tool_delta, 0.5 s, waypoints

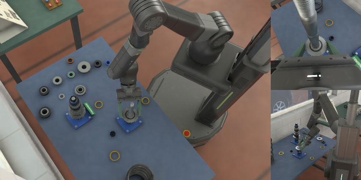R 72 1300 462, 10 71 -70, -99 0 -13, 75. Base. Camera 1397, 7 91 41, 100 -7 0

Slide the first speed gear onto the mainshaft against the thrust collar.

R490500510500500500488 B500500500
